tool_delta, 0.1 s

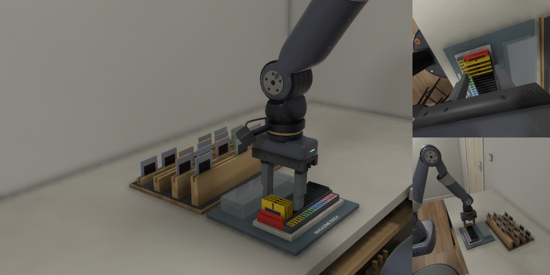R 130 395 778, 0 100 0, -72 0 69, 56. Base. Camera 458, -1 33 94, 100 3 0

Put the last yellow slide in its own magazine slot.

R499504476500500502500 B500500500
